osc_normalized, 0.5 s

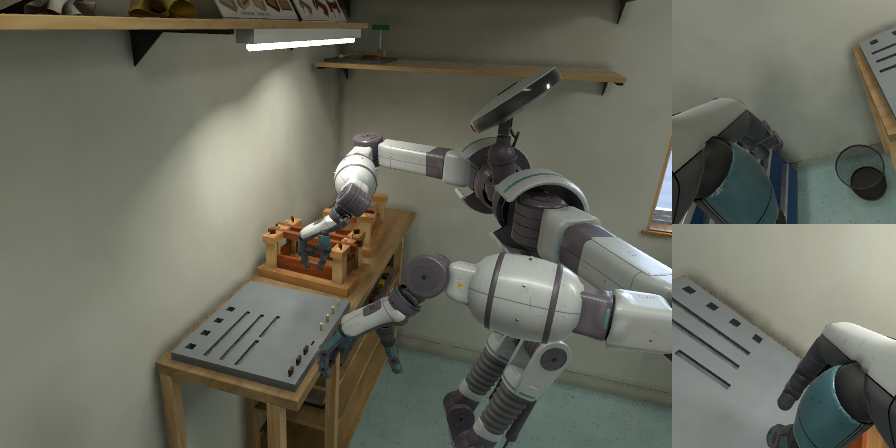R 592 -107 202, 1 0 -100, 96 -28 1, 8, tips 21 38 153, 23 78 155, 9 54 93. L 479 497 266, 0 0 -100, -100 0 0, 119, tips 22 14 152, 30 -130 154, 6 -130 154. Base. Camera 563 1358 920, -2 -93 -37, -100 2 2

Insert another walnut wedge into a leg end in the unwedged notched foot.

[0.035, 0.577, -0.300, -0.003, 0.008, -0.111, 0.87, 0.000, 0.000, 0.000, 0.000, 0.000, 0.000, 0.000, 0.000, 0.000, 0.000, 0.000, 0.000, 0.000, 0.000, 0.000, -1.00, 0.000, 0.000, 0.000, 0.000, 0.000, 0.000, 0.000, 0.000, 0.000, 0.000, 0.000, 0.000]
